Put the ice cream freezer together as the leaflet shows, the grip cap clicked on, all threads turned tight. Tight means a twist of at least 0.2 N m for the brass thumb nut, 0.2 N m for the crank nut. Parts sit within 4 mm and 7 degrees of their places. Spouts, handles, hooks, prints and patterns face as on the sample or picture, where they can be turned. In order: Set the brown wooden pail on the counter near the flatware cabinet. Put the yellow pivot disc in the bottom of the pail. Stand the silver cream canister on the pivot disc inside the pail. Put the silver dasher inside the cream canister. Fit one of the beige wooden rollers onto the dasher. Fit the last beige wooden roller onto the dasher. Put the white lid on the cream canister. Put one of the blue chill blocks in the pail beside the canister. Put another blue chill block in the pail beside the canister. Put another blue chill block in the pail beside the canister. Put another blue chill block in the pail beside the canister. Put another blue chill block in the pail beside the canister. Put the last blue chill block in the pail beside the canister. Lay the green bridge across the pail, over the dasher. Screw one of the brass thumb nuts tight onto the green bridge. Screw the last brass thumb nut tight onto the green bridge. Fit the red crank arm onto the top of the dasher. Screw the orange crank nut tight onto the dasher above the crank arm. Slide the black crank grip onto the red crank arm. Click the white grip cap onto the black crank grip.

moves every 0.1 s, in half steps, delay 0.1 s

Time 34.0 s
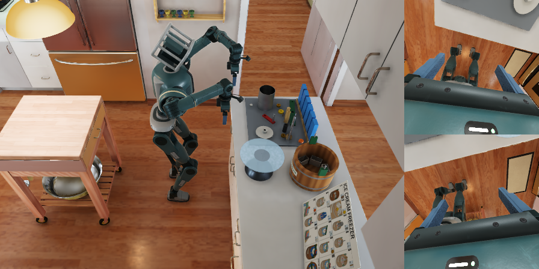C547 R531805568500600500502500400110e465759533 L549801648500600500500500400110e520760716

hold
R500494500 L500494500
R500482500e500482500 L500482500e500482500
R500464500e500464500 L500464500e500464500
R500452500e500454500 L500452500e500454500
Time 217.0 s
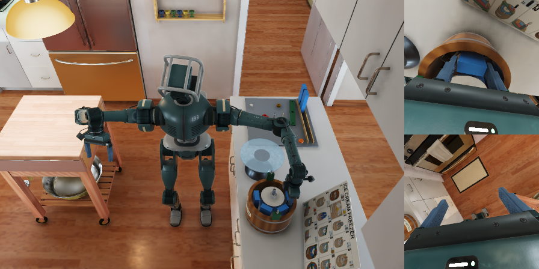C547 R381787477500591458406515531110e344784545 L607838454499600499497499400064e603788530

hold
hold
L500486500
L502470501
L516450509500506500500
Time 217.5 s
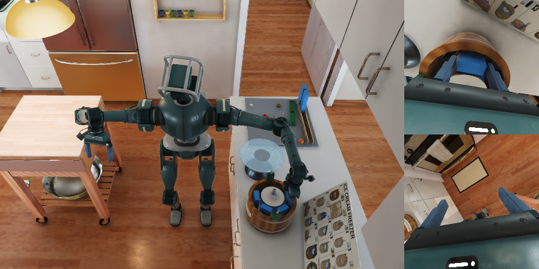C547 R381787477500591458406515531110e344784545 L607836454499600500497500400064e603787530

L533440518500512500500
L556454531500520500500e506486519
L577478542501528498500
L586494547501532498500
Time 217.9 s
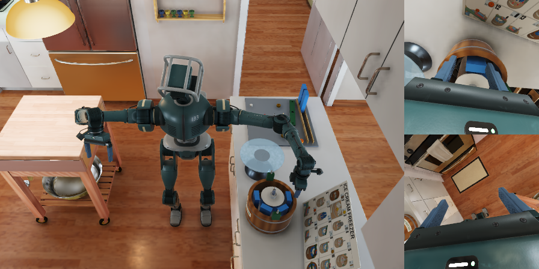C547 R381787477500591458406515531110e344784545 L616826459499600499485499401064e603785532

L585502549500534500500
L582504547500532500500
L576504541501528498500
L554506530501520498500
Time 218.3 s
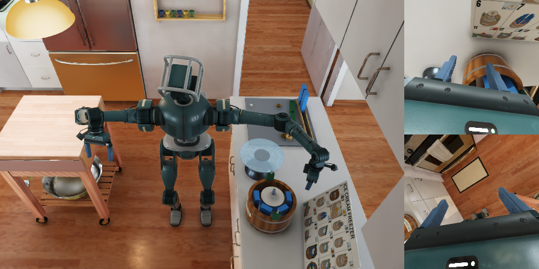C547 R381786477500591458406515531110e344784545 L635826469499600499462499407064e606787537

L533506518501514498500
L516504509
hold
hold
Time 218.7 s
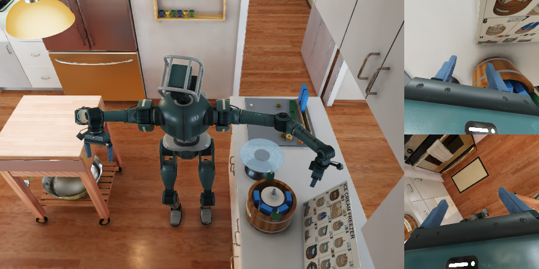C547 R381787477500591458406515531110e344784545 L641827473500600500454500411064e606787538

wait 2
B499500501
B491500508
B477500521
B462500536
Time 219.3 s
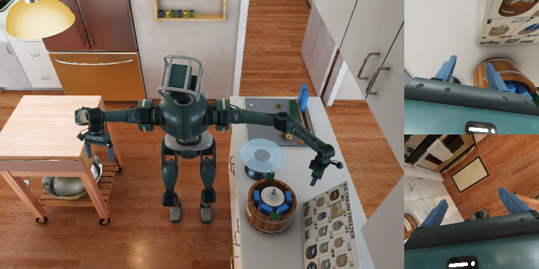C547 R383787476501591458406515530110e345784546 L642827477500600500456500410064e607787540

L502498508499500502500 B451500546
B444500553
B443500553
B449499549
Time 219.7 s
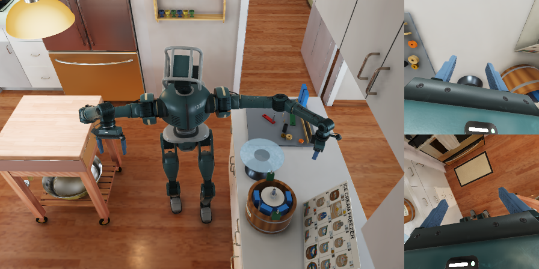C547 R397786487507591458402515516110e349784548 L654827524500600500469500405064e609787577

B458499540
B472500527
B487501513
B492503509
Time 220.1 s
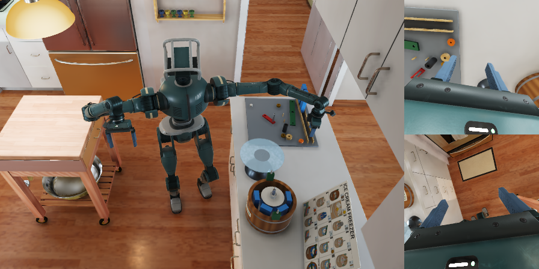C547 R406786496511591459401515506110e353784552 L658827560500600499479499402064e608787612

B484509518
B469516533
B456521546
B449523553
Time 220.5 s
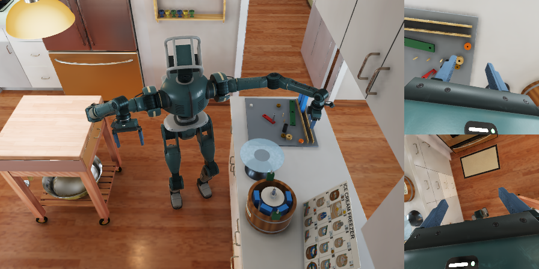C547 R417787500514591461401515499110e358784553 L663827581500600500486500401064e609787627

B448523554
B451523552
B459519544
B471514531
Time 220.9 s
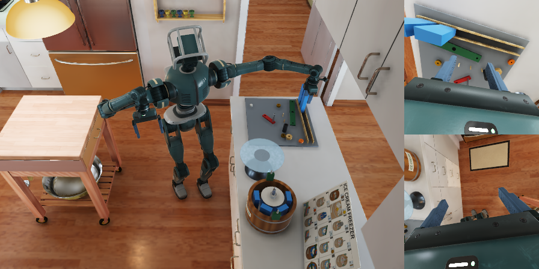C547 R438786517520591463403515483110e372784559 L670827636500600499502499400064e608787672

B485507516
hold
hold
hold
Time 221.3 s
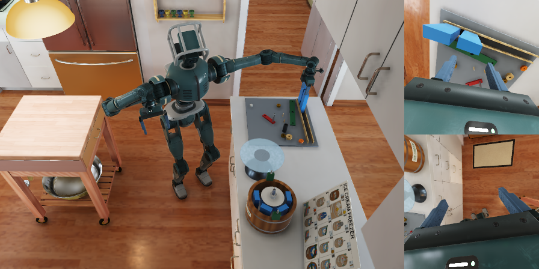C547 R444786522522591464403515479110e377784562 L669827651500600499506499400064e606787689

hold
hold
hold
hold
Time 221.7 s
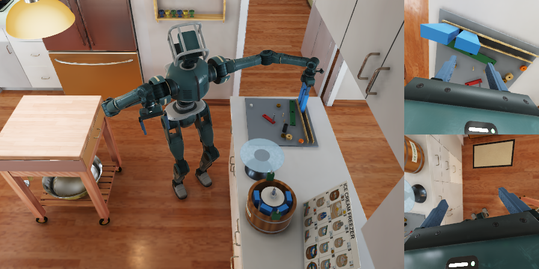C547 R444786522522591464403515479110e377784562 L670827650500600500506500400064e606787689

hold
hold
L504494502500502500500
L510488507500506500497
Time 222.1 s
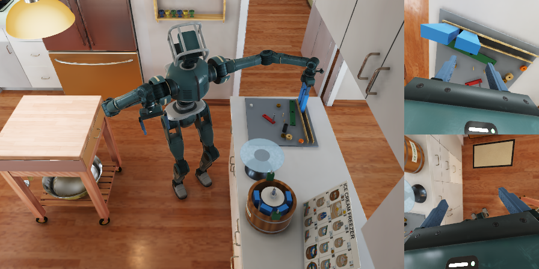C547 R444787522522591464403515479110e377784562 L670827651500600500506500400064e606787689

L522496514500512500500
L531508522500518500500
L526516519498516499500
L517514511498510499500
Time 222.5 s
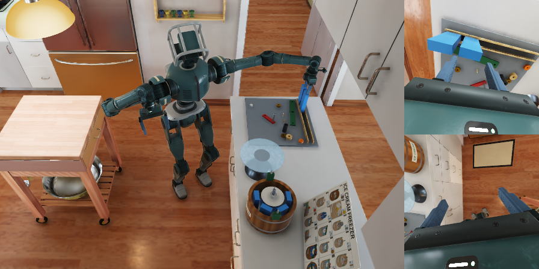C547 R444787522522591464403515479110e377784562 L675827654500600499496499400061e607786685

L508508507
hold
hold
hold
hold
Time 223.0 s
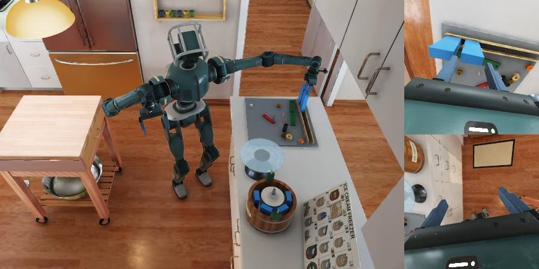C547 R444787522522591464403515479110e377784562 L676829655500600499493499400061e607787683

hold
L501502498
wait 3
L499510497
L499522497
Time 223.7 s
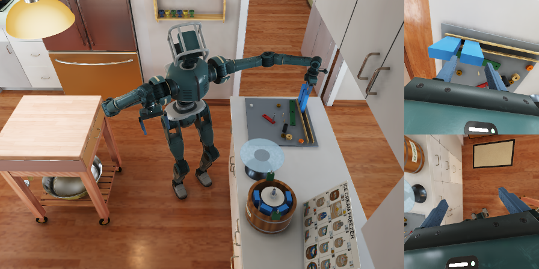C547 R444787522522591464403515479110e377784562 L676829655500600499493499400061e607787683

L498534499
L499540502
L500534500
L500524500
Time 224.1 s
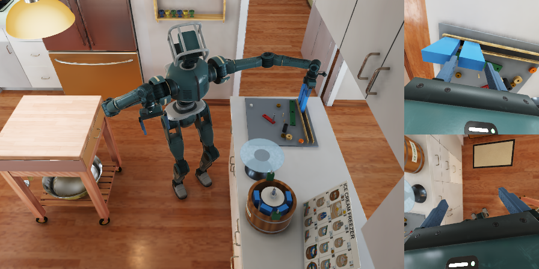C547 R444787522522591464403515479110e377784562 L676835654500600499493499400061e607789685

hold
L500504500
hold
L500500500500500500487
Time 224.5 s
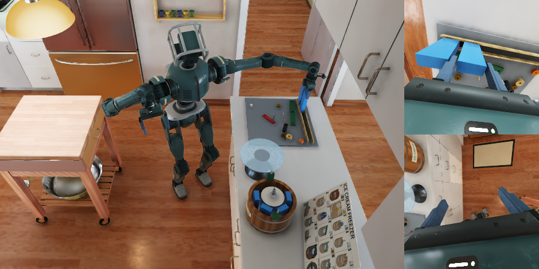C547 R444787522522591464403515479110e377784562 L676839654500600499493499400061e607791685

hold
hold
hold
hold
L500500500502500501493
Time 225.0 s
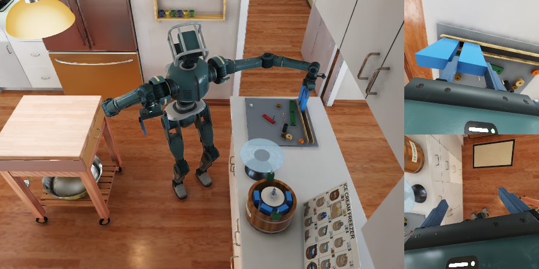C547 R444787522522591464403515479110e377784562 L676839654500600499493499400054e607791685

hold
hold
L500500500500500500500
L500490500
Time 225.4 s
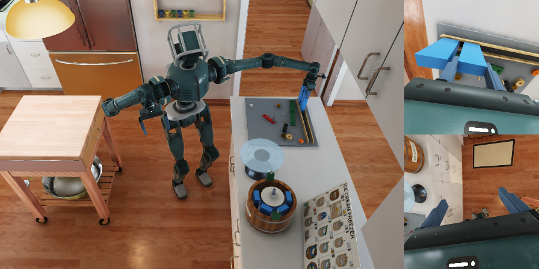C547 R444787522522591464403515479110e377784562 L676839654500600499493499400054e607791685

L500474500
L497444496
L495412493500502500500
L489396483500504500500
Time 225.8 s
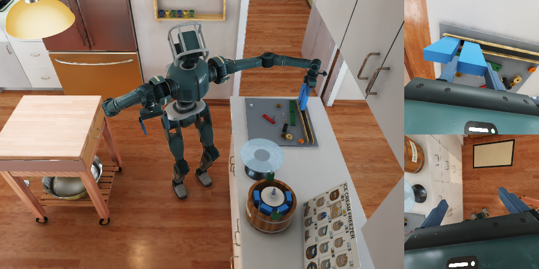C547 R444786522521591464403515479110e377784562 L676831654500600499493499400054e607789684

L482390470500506500500e493448467
L474398456500510500500e490448467
L464408444500512500500e489456469
L458422436500514500500e488466471
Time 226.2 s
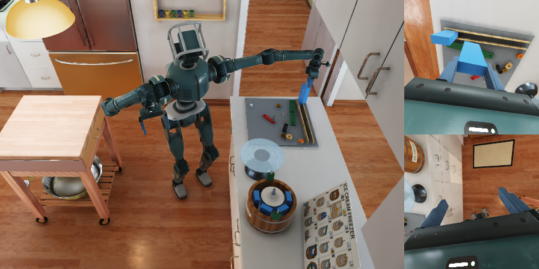C547 R444787522521591464403515479110e377783562 L671808647500600499487499401054e606779677

L454430429500516500500e488468468
L458444439500514500500e488474471
L469462453500510500500e492482477
L481480472500506500500e495490488
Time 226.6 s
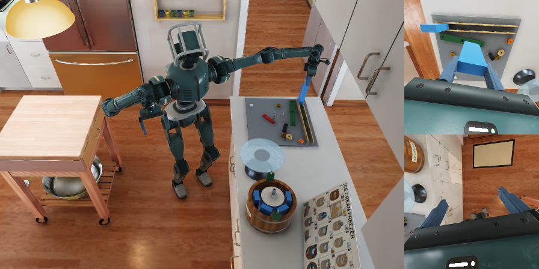C547 R444787521522591464403515479110e377784562 L662795634500600499477499403054e604772671

Le498496495
hold
hold
hold
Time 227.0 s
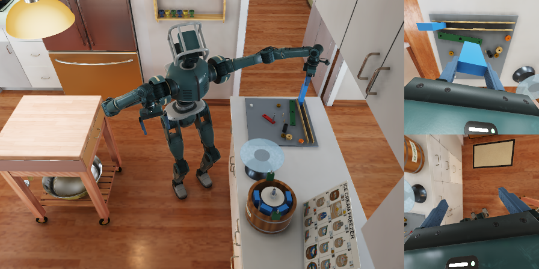C547 R444787522522591464403515479110e377784562 L661794631500600499475499403054e604771669

B502499497
B508496487
B517493472
B526489457
B533485445
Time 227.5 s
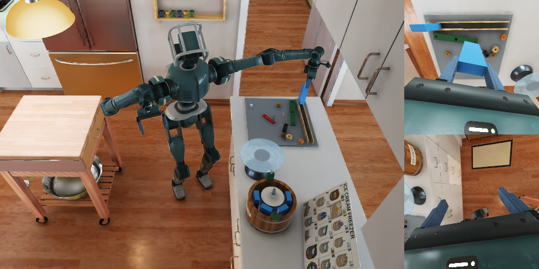C547 R439786520520591463403514483110e374784563 L660794621500600499471499404054e605771660

B538482437
B542480430
B543479427
B543479427
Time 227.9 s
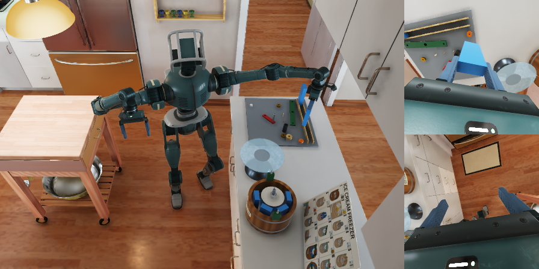C547 R416786511513591460401515501110e360784565 L652794570500600499454499411054e605771619

B541480429
B538482435
B532485445
B526488456
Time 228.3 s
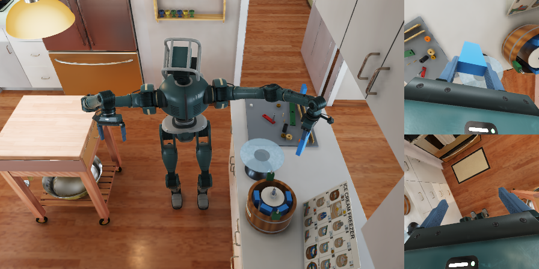C547 R388787506504591458404515522110e345784572 L631794514500600500437500423054e595771573

B518492470
B509496485
hold
hold
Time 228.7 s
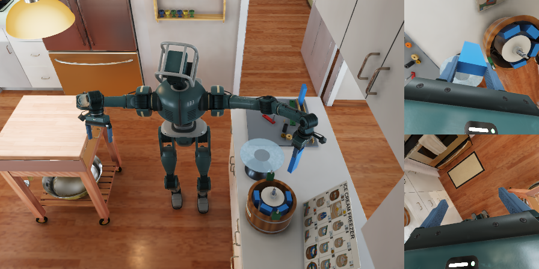C547 R374787506500591458406515531110e338784576 L617794490500600500429500429054e587771552

hold
hold
hold
hold
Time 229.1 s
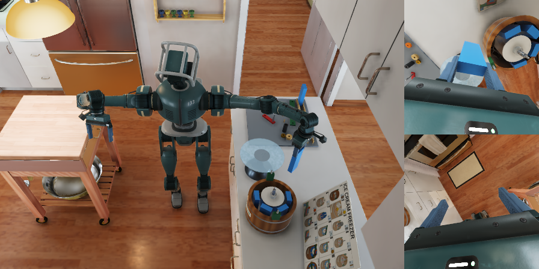C547 R375787507500591458406515531110e338784576 L618794492499600500429499429054e588771553

hold
hold
L498496499
L495484497
L487470495500502500500e480476487
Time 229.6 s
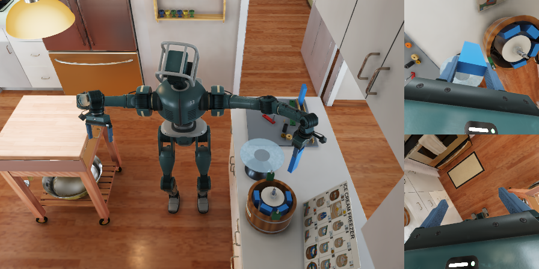C547 R375787507500591458406515531110e338784576 L618793491499600500429499429054e587770553

L464452483500508500500e465460481
L440442472500514500500e451450473
L423444462500516500500e440452467
L417452460499516497500e437462466
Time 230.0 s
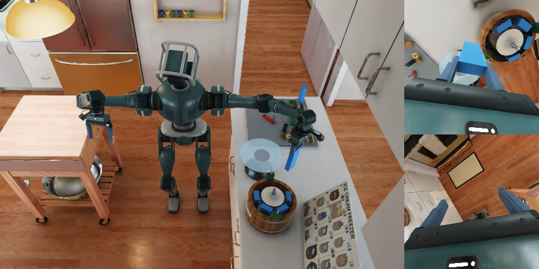C547 R375786507500591458406514531110e338783576 L610785488499600500426499433054e580763548

L412462457498518499500e437470466
L410474456500520500500e442478468
L412502457500518500500e474488486
L421534461500516500500
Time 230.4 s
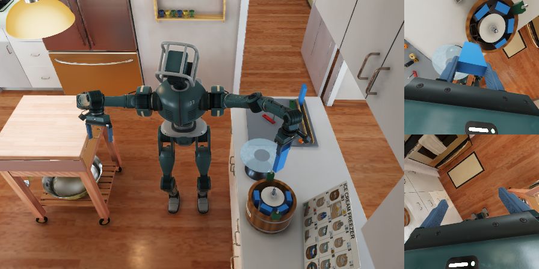C547 R375786507500591458406515531110e338783576 L592777479500600499417499444054e567756541

L445564475500512500500
L467578485499508502500
L485570494
L496544500
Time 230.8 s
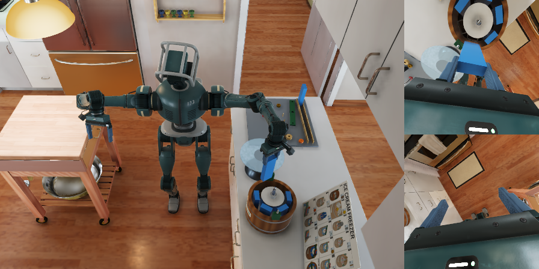C547 R375787507500591458406515531110e338784576 L579788473500600499412500452054e572758544

L499520502
hold
hold
hold
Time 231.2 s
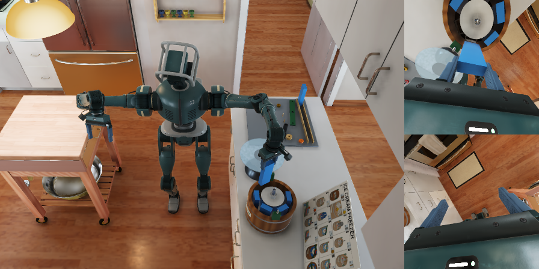C547 R375787507500591458406515531110e338783576 L578795472499600499412499452054e575760545

hold
hold
hold
L501498503
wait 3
L498512499
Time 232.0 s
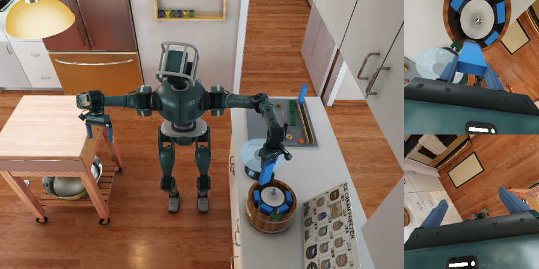C547 R375787507500591458406515531110e338783576 L578795473499600499412499452054e576760545

L496532498
L498562499
L500584500
L502594501
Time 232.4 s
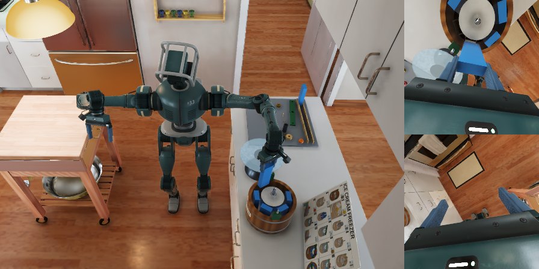C547 R375787507500591458406515531110e338783576 L578802472500600499412499452054e578763546

L499590502e529548505
L499572502e521540503
L500552500e512524502
L500534500
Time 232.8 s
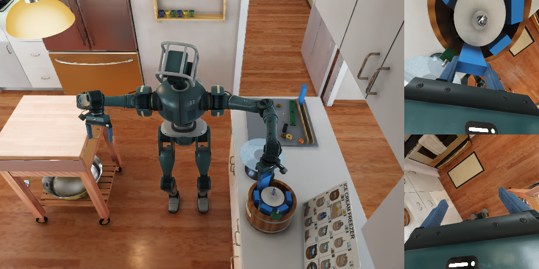C547 R375787507500591458406515531110e338784576 L578821472499600499412499452054e584772547

L499522502
L499522502
L500528500
L500540500
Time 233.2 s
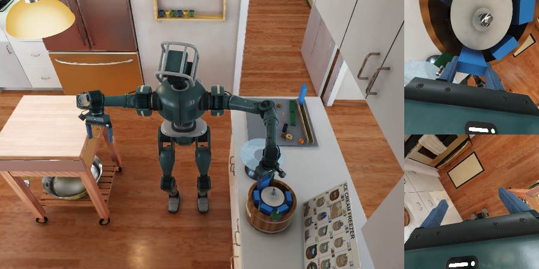C547 R375787507500591458406515531110e338783576 L578828472499600499412499452054e586775548

L500546500e508528498
L499538502
L500522500
L500508500
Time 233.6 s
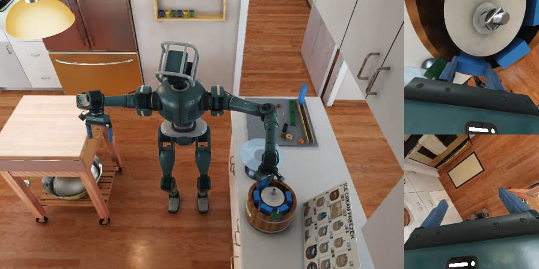C547 R375787507500591458406515531110e338784576 L578837472499600500412499452054e587779547

hold
hold
hold
L499502502500500500510
hold
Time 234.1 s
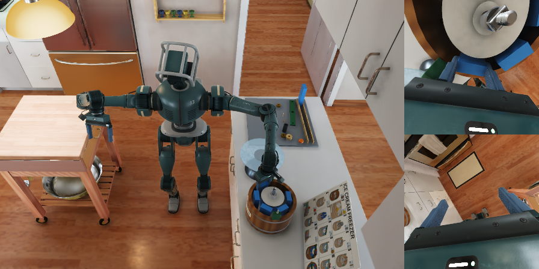C547 R375787507500591458406515531110e338784576 L578838472499600499412499452054e587780547

L500502500
hold
hold
hold
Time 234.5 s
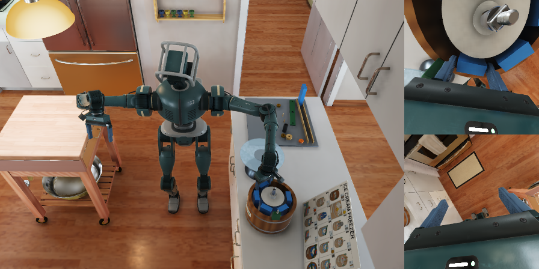C547 R375787507500591458406515531110e338784576 L578838472499600499412499452064e587780547

hold
hold
L500484500
L500464500
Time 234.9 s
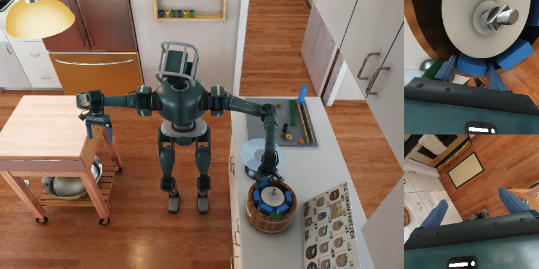C547 R375787507500591458406515531110e338784576 L578838472499600499412499452064e587780547

L503434499
L514416499500498500500
L546426500502494501500
L577450505502488501500e495484502
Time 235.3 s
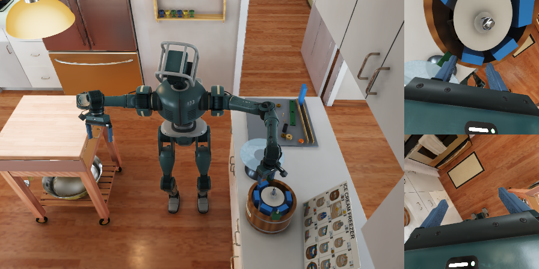C547 R375787507500591458406515531110e338784576 L580823472499600499413499451064e586776547

L596476520500482500500e508494514
L601496537501480498500e520504527
L596504550501480498500
L590506560501480498500
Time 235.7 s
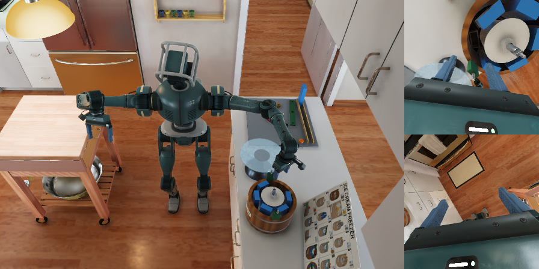C547 R375787507500591458406515531110e338784576 L600819478499600500420499440064e587775550

L585506569500480500500
L580506571500482500500
L581506574501480498500
L580508571501480498500
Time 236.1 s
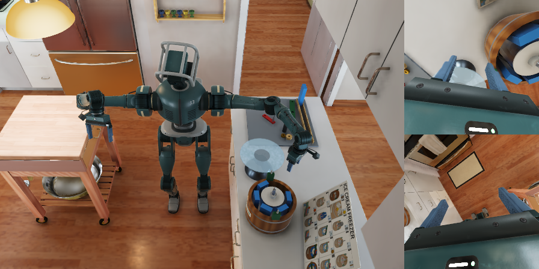C547 R375786507500591458406515531110e338784576 L619820492499600500429499429064e595779561

L581508569501480498500
L582510567501480498500e513510534
L582516563500482500500
L577520555500484500500
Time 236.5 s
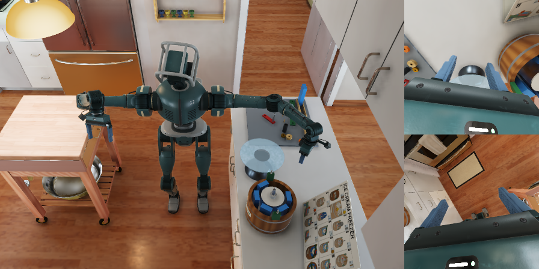C547 R375787507500591458406515531110e338784576 L636823507500600500441500419064e600782570

L559524541501486498500
L536520522501492498500
L514512508
hold
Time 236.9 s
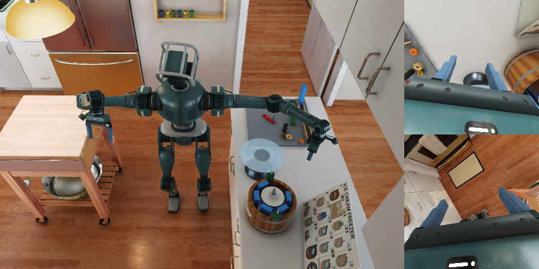C547 R375786507500591458406515531110e338784576 L648827514500600500448500415064e601785572

L500500500
hold
B499500501
B492502510
B479505527
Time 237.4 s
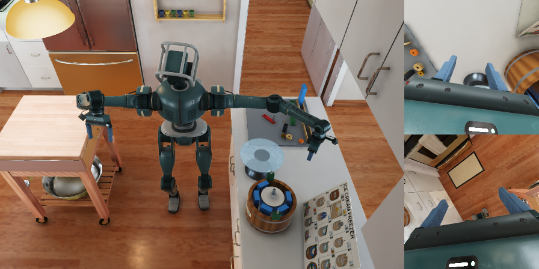C547 R375787507500591458406515531110e338784576 L648827514500600500448500415064e601785572

B464508545
B455509557
B452509561
B455509557
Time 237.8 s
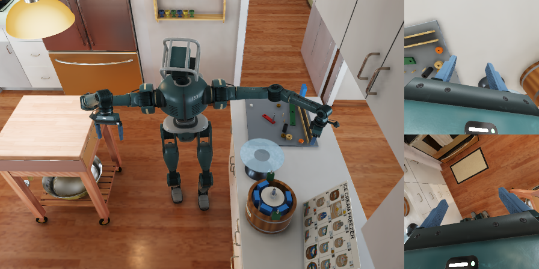C547 R390786510505591458403515519110e345784574 L660827550500600500458500409064e606785601

B463507547
B476505531
B489502515
B492504513
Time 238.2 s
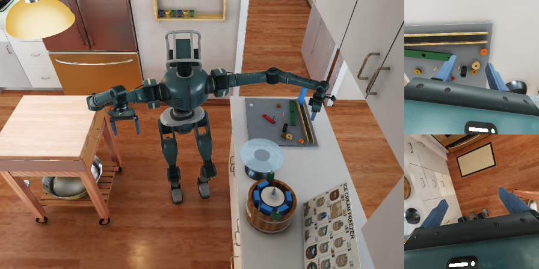C547 R407786517511591459401514505110e354784573 L669827595500600499472499404064e608785637

B482510527
B467517545
B457521557
B454522562
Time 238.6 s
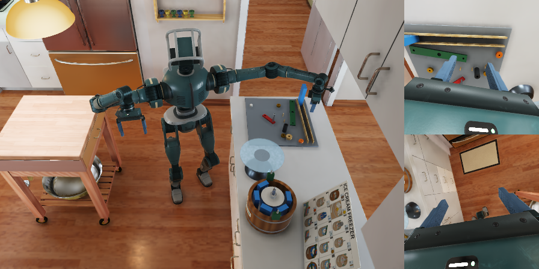C547 R418787518514591461401515498110e361784572 L673827616500600500479500402064e609785656

B458520557
B467516545
B481509527
hold
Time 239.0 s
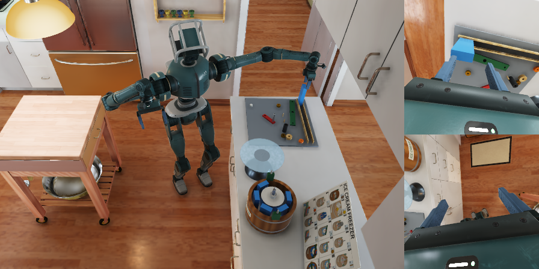C547 R441786532520591463403514481110e376784574 L676827671500600499496499400064e607785698

hold
hold
hold
hold
